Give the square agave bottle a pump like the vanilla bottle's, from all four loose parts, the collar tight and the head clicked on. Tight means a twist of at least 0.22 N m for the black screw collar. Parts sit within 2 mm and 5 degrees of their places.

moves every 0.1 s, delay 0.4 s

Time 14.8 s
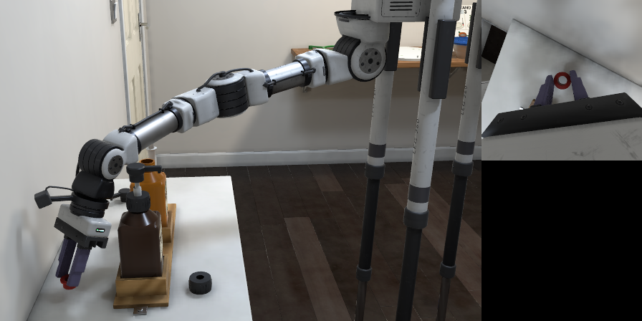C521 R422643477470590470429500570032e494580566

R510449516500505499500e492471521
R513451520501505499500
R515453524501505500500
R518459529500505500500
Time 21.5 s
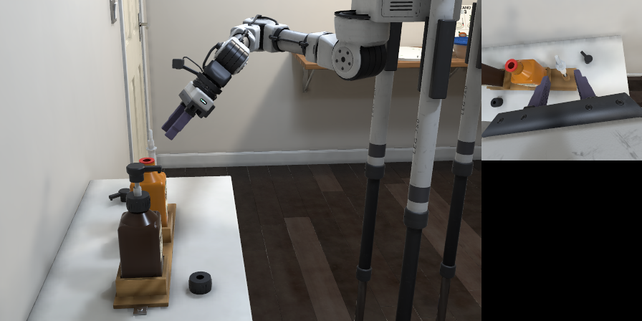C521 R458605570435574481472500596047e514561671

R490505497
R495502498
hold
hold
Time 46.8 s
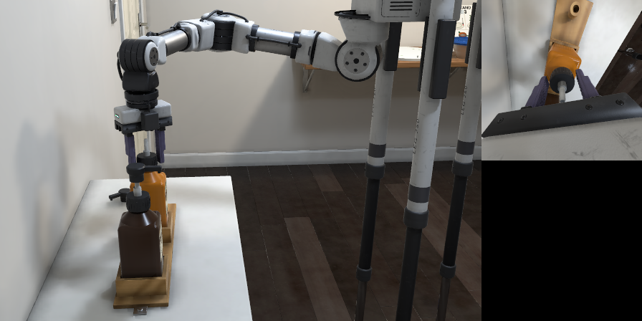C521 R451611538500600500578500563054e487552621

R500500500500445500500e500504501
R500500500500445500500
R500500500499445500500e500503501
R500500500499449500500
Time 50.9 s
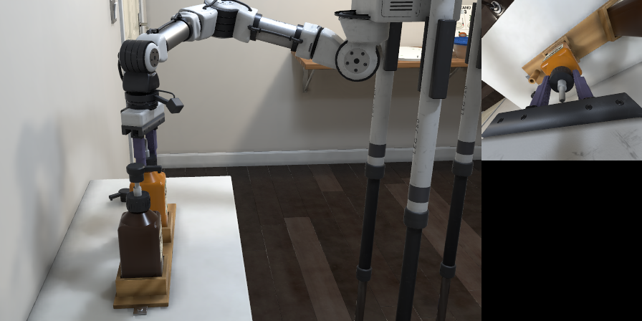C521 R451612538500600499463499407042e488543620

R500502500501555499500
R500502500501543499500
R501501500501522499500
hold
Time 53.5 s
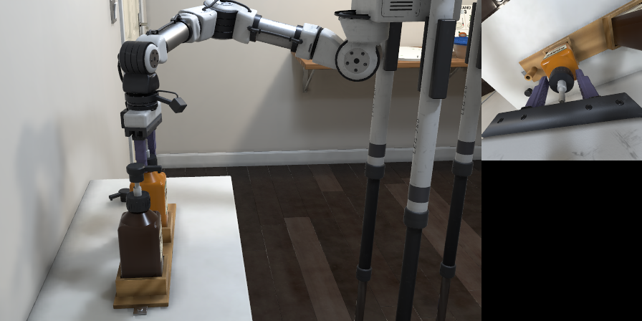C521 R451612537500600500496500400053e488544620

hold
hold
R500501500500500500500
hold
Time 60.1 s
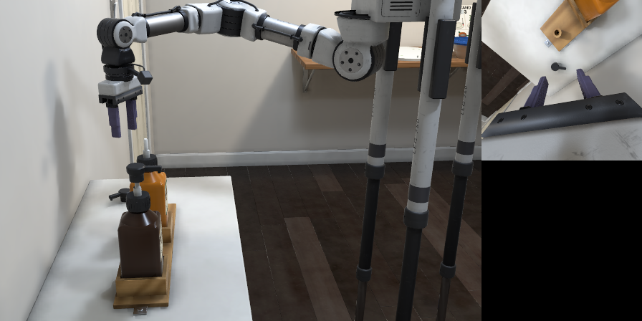C521 R431607577500600500465500406056e494546641

R497538509500482500500
R497537506500483500500
R498533503500486500500
R499527502500489501500
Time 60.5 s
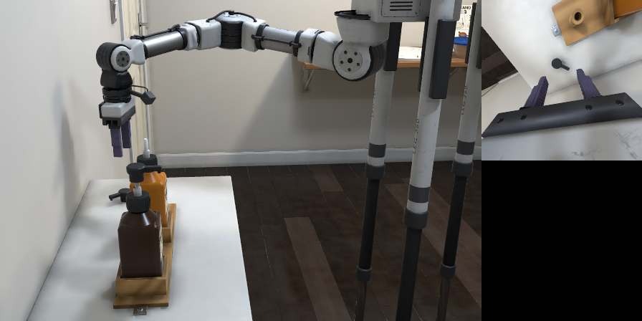C521 R428623584500600500492500400056e495555645

R500519501500493501500
R500510500
R500505500
R500502500500500500500
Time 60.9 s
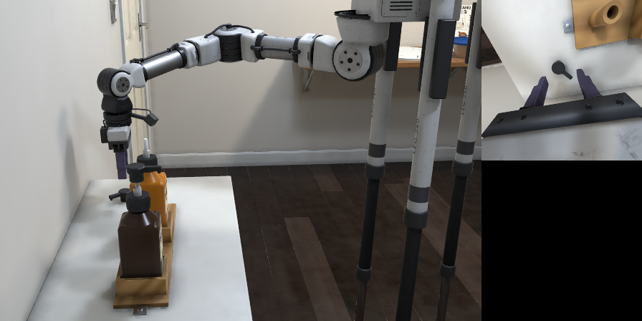C521 R427638587500600500515500401056e494564645

hold
hold
R500500500
hold
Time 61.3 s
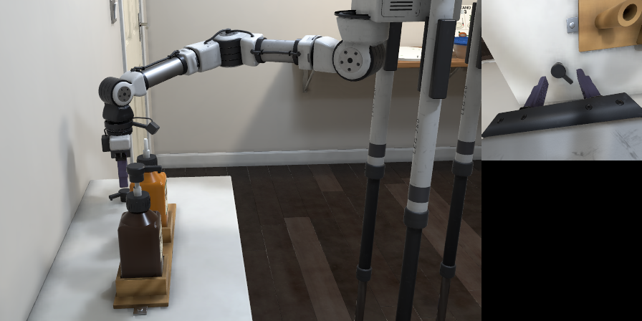C521 R427642587500600500520500402056e494567645

hold
R500509502500499500500e500502500
R499518504500498500500e500506499
R499522504500497500500e500509499
R499520503
R500517502
R500511501
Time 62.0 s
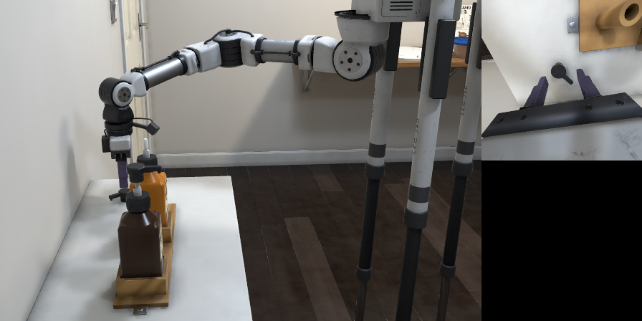C521 R426643587500600500520500402056e494567645

hold
hold
R500500500
hold
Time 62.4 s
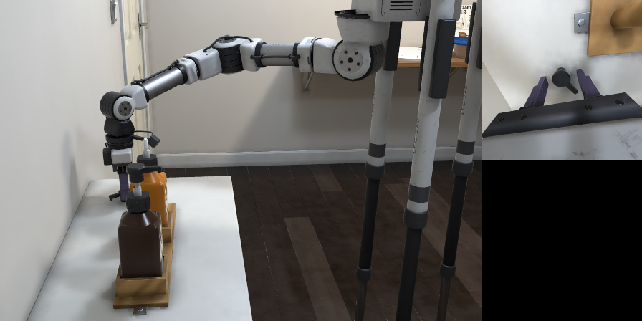C521 R426652589500600500523500403056e494571645

R500500500500500500460
R500500500500500500460
R500500500500500500460
R500500500500500500460
R500500500500500500465
hold
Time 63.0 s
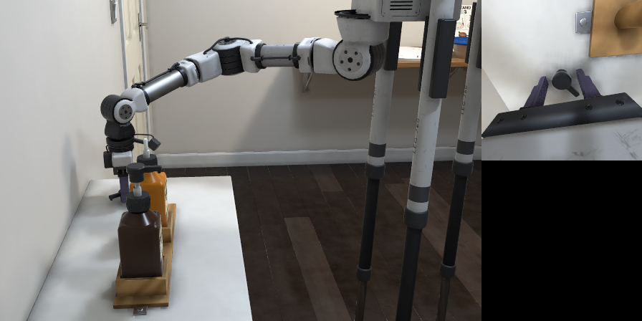C521 R426653589500600500523500403056e494572645

R500498500
R500489500500497500500
R500479500500494500500
R500475500500489500500
R501475499500484500500e500485502
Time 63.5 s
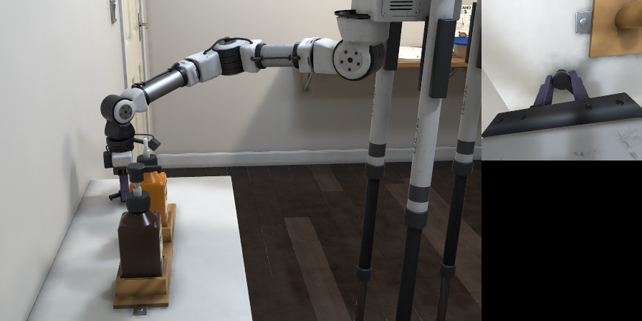C521 R426653589500600500523500403032e494572645

R501476498500482500500e500484501
R502475497500481500500
R502475495499481500500
R503476495500482499500
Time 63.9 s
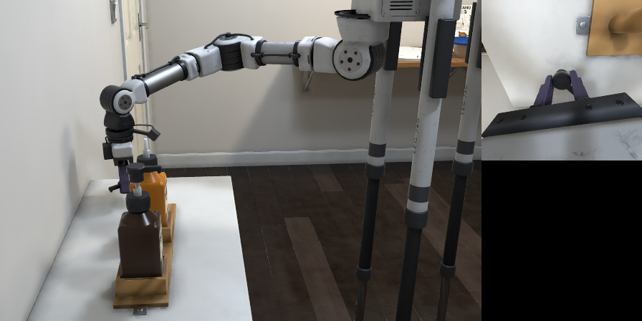C521 R426646589500600500532500405032e495569646

R503476494500482499500
R504476492500481500500
R505477491500481500500e500487498
R505477491500482500500e500487498
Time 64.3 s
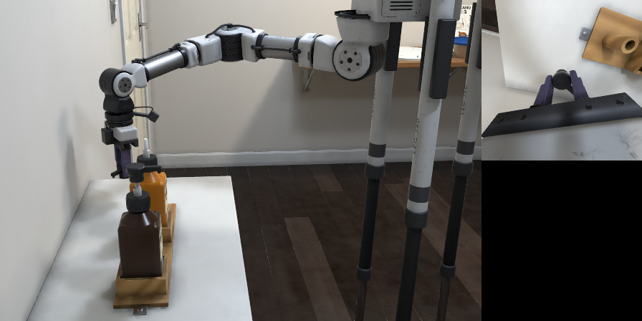C521 R427636587499600500557500418032e495563646

R505478490500482500500e500487497
R506479489500481500500
R506479488500481500500
R506479488500482500500
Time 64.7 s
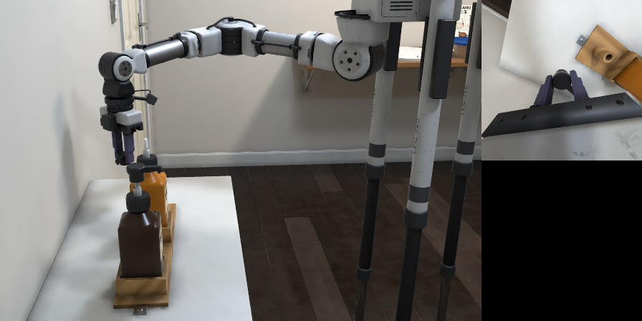C521 R429625584500600500577500436032e495558646

R508481487500482500500
R508481486499481500500
R508482485500481500500e499490494
R508482485500482500500e498489492
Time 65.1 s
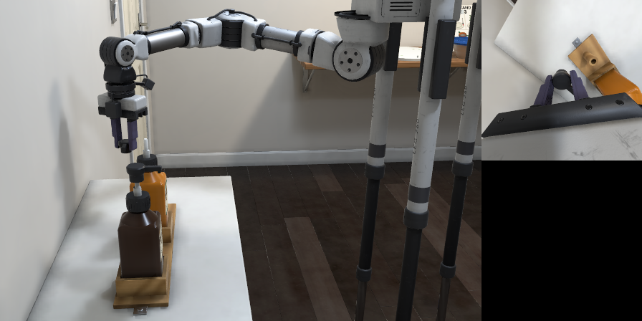C521 R431616579500600500592500460032e495554644

R509483484500482500500e498490492
R509483484500482500500
R509484483500481500500
R510485483500481500500
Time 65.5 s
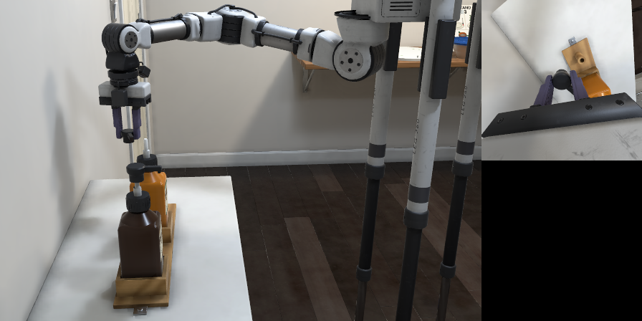C521 R435608573500600500599500487032e494550642

R510486482500482499500
R510486482500482500500
R511488482500482500500e498494491
R511489481499481500500e498493490
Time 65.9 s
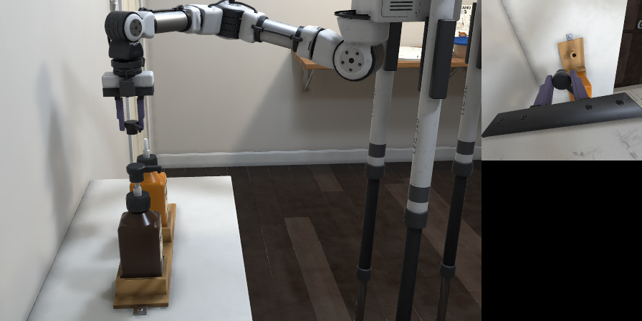C521 R439600566500600500599500515032e493547639

R511490480499481500500
R512491480500482500500
R512493479500482500500
R512495479500481500500
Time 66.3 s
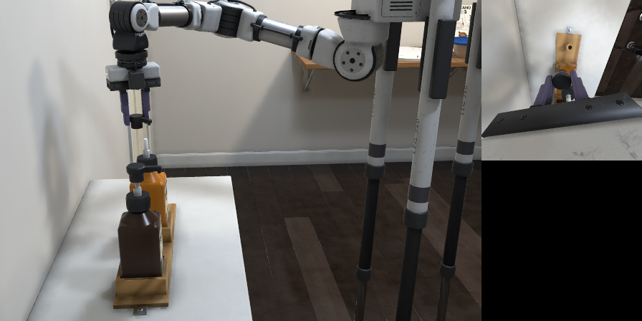C521 R443594558500600500591500541032e492545635

R512497479500481500500
R512499479500482500500e496499486
R511501479500483500500e497499487
R510502481500485500500e497501488
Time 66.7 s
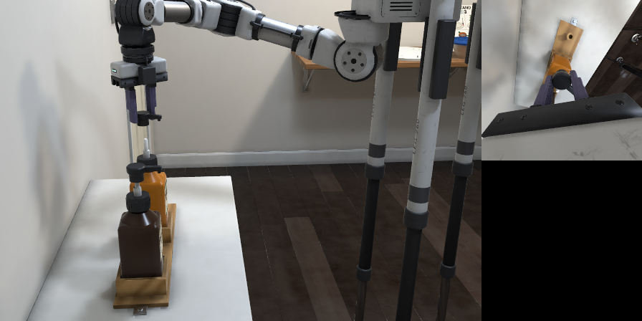C521 R448591550500600500576500565032e491544629

R508504484499489500500e497503490
R506504487499493500500
R504503492500496500500
R502501496
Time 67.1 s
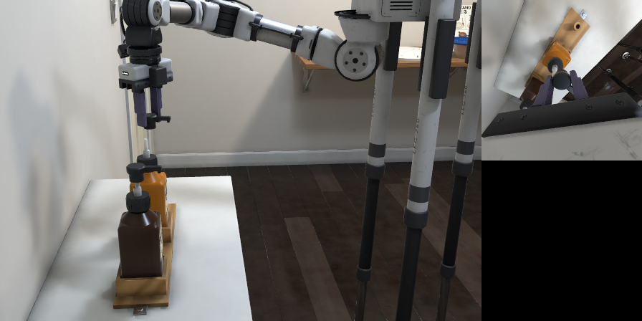C521 R454590541500600500556500583032e489544623

hold
hold
hold
hold
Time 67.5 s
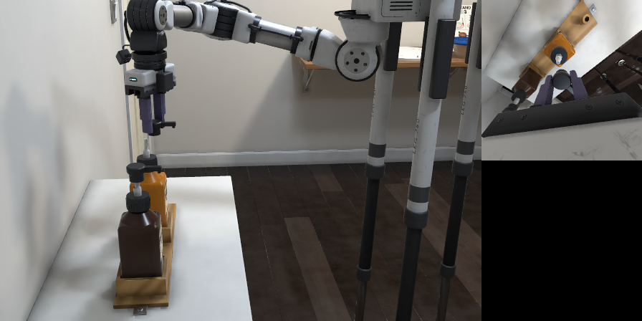C521 R457591535500600500545500589032e488545620

hold
R493500504
R486502507
R486505507
R491508504
R495509502
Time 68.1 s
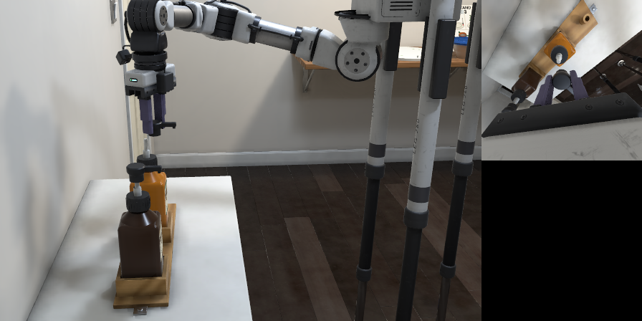C521 R457591535500600500545500589032e488545619

R499510500
R500510500
R500511500
R500513500e499504500
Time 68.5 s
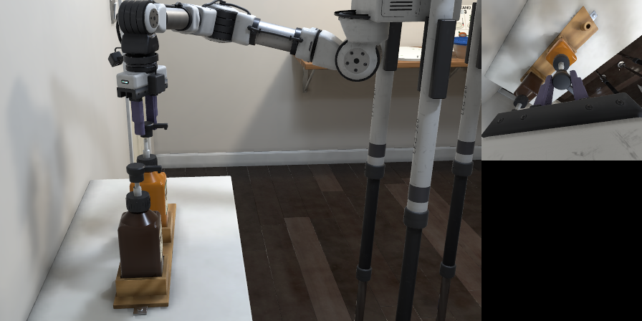C521 R452593537500600500545500589032e488547620

R500514500e499503499
R500513500
hold
R500510500501500499500
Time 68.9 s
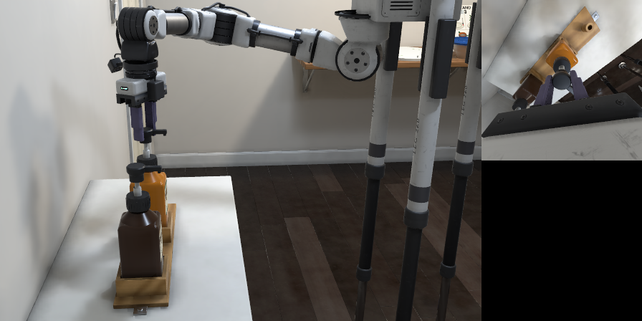C521 R451596537499600500545501589032e487549620

hold
R500509500
R500506500
R500503500
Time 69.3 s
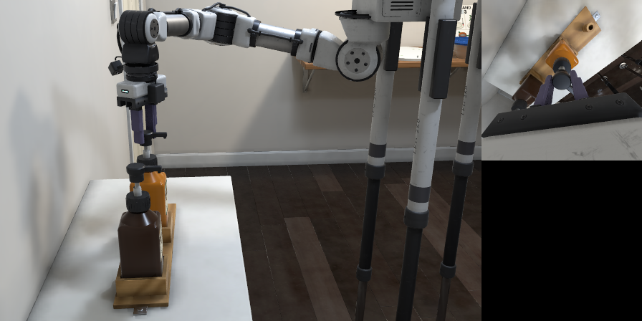C521 R451598537499600500545501589032e487549620

R500501500
R500499500
hold
hold
R500499500500500500528
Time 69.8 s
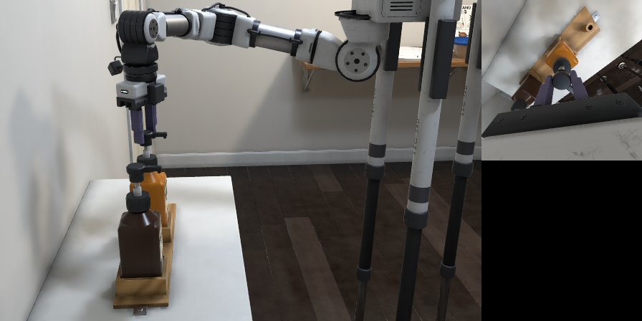C521 R451598537499600500545500589032e487549620

hold
hold
hold
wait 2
R500494500
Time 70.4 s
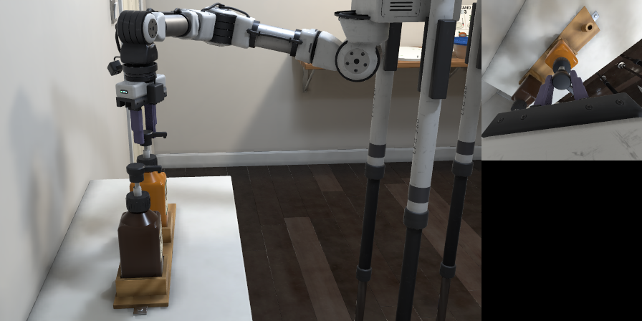C521 R451598537500600501545500589036e487549620

R500483500500500501500
R502475500502500504500e504482499
R505473501505500509500e506474498
R509474502507500514500
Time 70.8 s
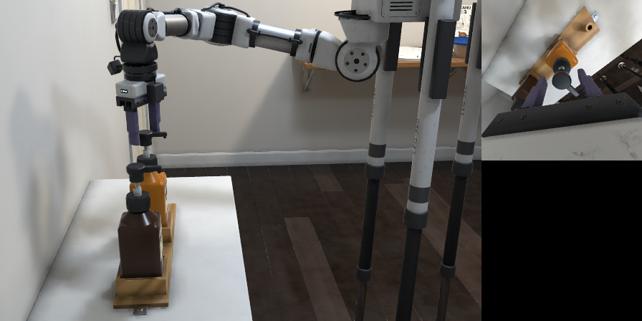C521 R451597537500600501545500589060e487548620

R514477503508500515500
R519481504508500515500
R523486504508500515500
R525492504508500515500
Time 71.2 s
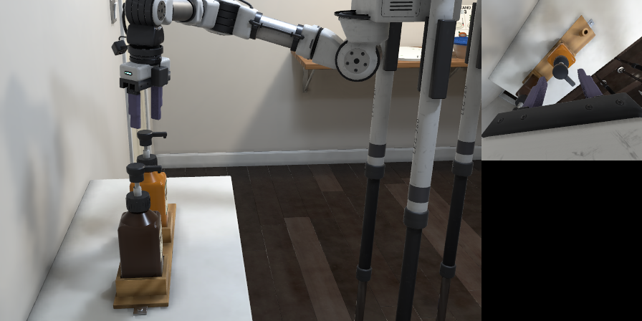C521 R452587538490599505545500589060e489541619

R526496504508500515500e509478496
R524499505507500514500e509479494
R522501504506500513500e504489492
R518502503505500510500e499499492
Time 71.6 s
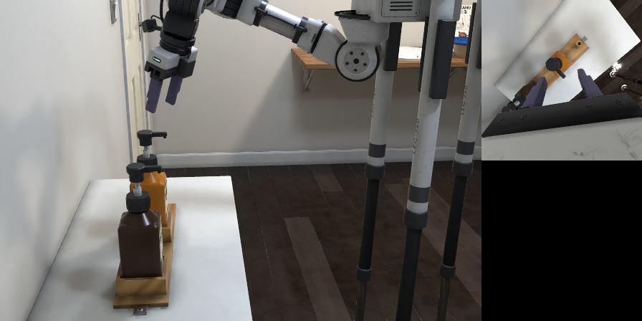C521 R461579539468593516545500589060e492531620

R514503502504500506500e496505493
R509502502503500504500e497505495
hold
R501500500500501500500
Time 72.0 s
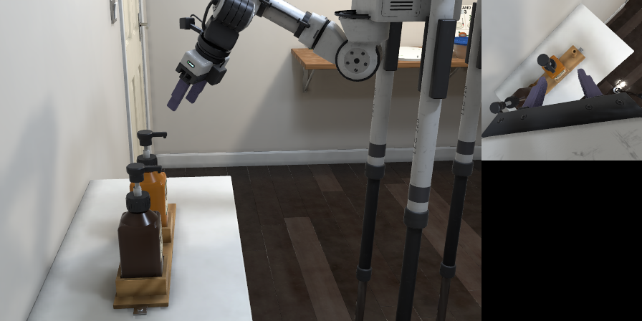C521 R471579541450583524545501589060e496523618

hold
hold
hold
hold
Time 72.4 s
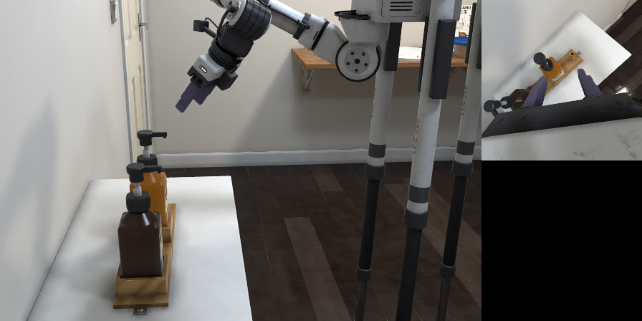C521 R474580542445579527545500589060e495525616

hold
hold
hold
hold
